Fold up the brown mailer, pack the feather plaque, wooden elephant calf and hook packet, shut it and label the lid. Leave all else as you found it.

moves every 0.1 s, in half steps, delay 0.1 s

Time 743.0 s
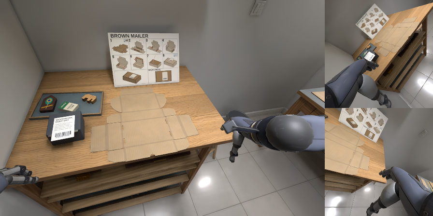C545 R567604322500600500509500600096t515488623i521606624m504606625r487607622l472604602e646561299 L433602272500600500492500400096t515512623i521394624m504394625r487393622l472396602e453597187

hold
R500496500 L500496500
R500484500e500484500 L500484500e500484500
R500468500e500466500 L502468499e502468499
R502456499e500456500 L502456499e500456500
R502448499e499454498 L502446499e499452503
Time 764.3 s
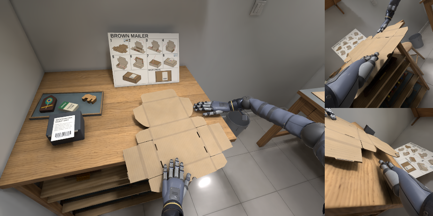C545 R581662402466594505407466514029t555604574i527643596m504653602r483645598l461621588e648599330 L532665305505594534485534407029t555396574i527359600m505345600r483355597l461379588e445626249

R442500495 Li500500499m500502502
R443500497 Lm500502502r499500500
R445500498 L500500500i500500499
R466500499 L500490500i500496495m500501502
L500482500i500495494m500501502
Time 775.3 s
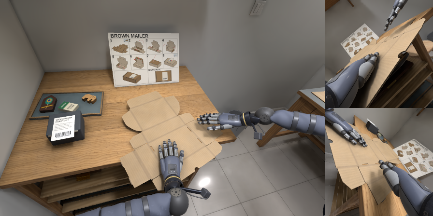C545 R583649364483598507408482534029t555604574i527644596m504653602r483645598l461621588e675579314 L528664328499592540502540408029t555396574i527357597m504347602r482355598l460377585e452627261

R462518432497512495500 Li500502502r500504504
R466522441497512495500 Lr500503502
R479530466 Lr501504504
R491534487 Li500501502m503510510r500502502
R499528498
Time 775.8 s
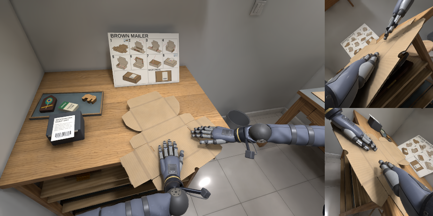C545 R575656349488599506411486543029t555604574i527644596m504653602r483645598l461621588e674582315 L528664328499592540502540408029t555396574i527357597m504347602r482355598l460377585e452627261

R501522502 Lm503511511
R499520503 Li500504504m503510511
R501522502 Li500505505
R501518502m500497504 Li500504504
Li501501501m503509509r501502503
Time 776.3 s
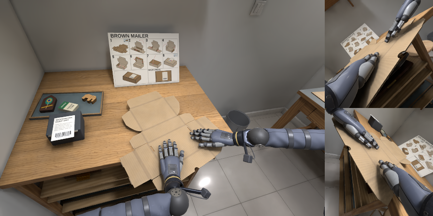C545 R575659349485599508411483542032t555604574i527645595m504657598r483646596l461621588e674585314 L529664327499592540502540408030t555396574i527357597m504347602r482355597l460377585e452627261

Ri500498502r500498502
Rm500495507
R500512500495502494500i500497503m500494507r500498503 Li500502502r501503503
R500512496495506494500m500493508 L497514499491506500500r501504504
R499512489496510491500i500497503 L493514499491512500500r500503503
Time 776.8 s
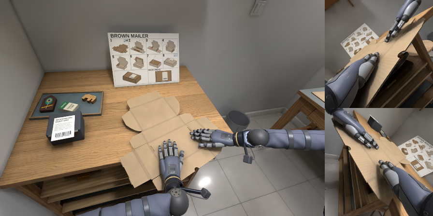C545 R574660349484598508412482544031t555604574i527644596m504656599r483646596l461621588e674586314 L528664327500592540501540408030t555396574i527356596m504346602r483355598l460377585e451627260

R500514482496512491500m500493508r499498503 L489514501491514500500m503510509r500503502
R501514475495514494500i500497504r500498502 L487514502491516500500
R501514470495516494500m501492509r500499502 L485514501489520501500m503510509r500502502
R500514469495518494500r501497503 L485514501489520501500m503510510
R499514467495518494500m502491510 L486514503491520500500m503509510r500501502
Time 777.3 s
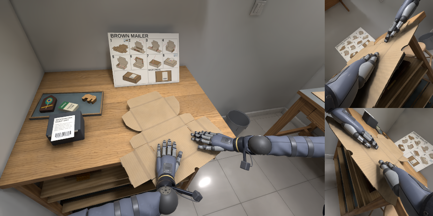C545 R574659344486598510418483554031t555604574i525645596m503656598r481646596l461621588e675589311 L525664328504592539489539409029t555396574i527356597m504347602r483356597l460377585e445622258

R497514468495518494500i502496505m503490511r501498502 L485516505491520500500i499502502r500502502
R497514470495516494500m503489511r502496504 L487516506490520503500r500502503
R497514472495514494500m503489512 L487514506490518503500r500502502
R499514476493510495500i503497503m504488512 L491514504489514501500
R500514482493508495500 L493514504489510501500
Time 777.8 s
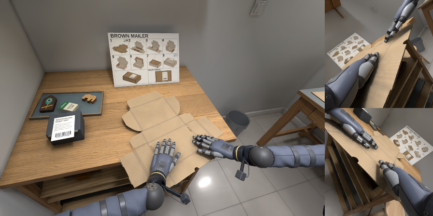C545 R572659337488598512428483567031t555604574i526644596m503656599r482645597l461621588e674595310 L522664329510592539475540412029t555396574i527357597m504347602r483356598l460377585e439616255

Rm504488512r501496504 Lm504509509r499502502
Ri502496504r501496504 Li499502503r499502503
Ri501496504
Rm504488512r501497504 Li499502502m504509508r499502502
R504510496m504488513e497492508
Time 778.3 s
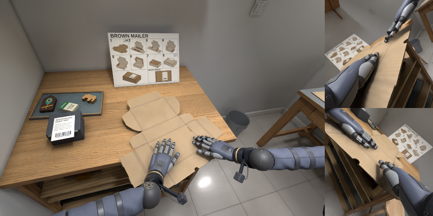C545 R572659336488598513430482569030t555604574i527643597m504655600r482644597l461621588e674597310 L522664329512591539473540413029t555396574i527357597m504347603r482356598l460377585e437614254

R506490499e500482509 Lr499501501
R512476510m504487513e505472506 Lm504509509
R520480531496496496500i499501499m502490510r500501499 Lm504508508
R533488553i499503497m500492507r499503497
R551494580497494499500r499503497 Lm504509509
